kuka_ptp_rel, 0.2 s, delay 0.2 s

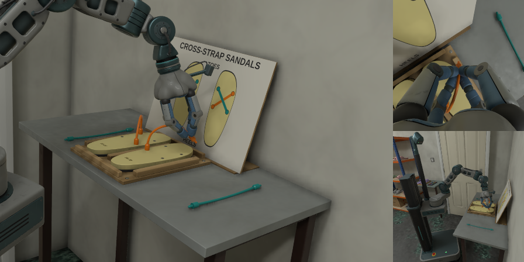R joints -43 75 37 78 23 48 147, 567 -244 98, 6 -35 -94, -94 28 -17, 5, tips 0 -12 158, 12 0 158, 0 12 156, -12 0 157. Torso joints 529. Base. Camera -614 -606 490, 92 26 -30, 30 -95 10

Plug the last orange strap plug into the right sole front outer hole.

PTP_REL {A1 5.53, A2 -1.43, A3 1.50, A4 -3.30, A5 -11.30, A6 8.46, A7 2.99}
GRIP(0.0)
SET_thumb({thumb_x 0.0, thumb_y 2.8, thumb_z -1.8})
SET_index({index_x -4.8, index_y 0.0, index_z -1.8})
SET_middle({middle_x 0.0, middle_y -3.7, middle_z -2.7})
SET_ring({ring_x 4.9, ring_y 0.0, ring_z -2.8})
